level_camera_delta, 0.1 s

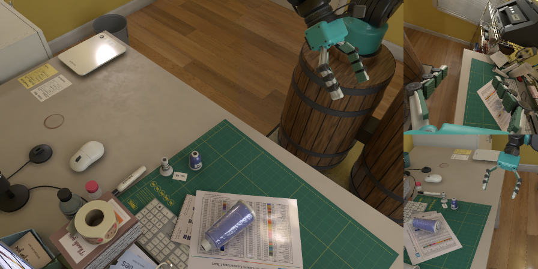R 340 528 558, 44 62 -65, -74 -16 -65, 105. Camera 834, 0 78 62, 100 0 0

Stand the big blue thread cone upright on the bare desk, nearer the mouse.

R472503475489497520485
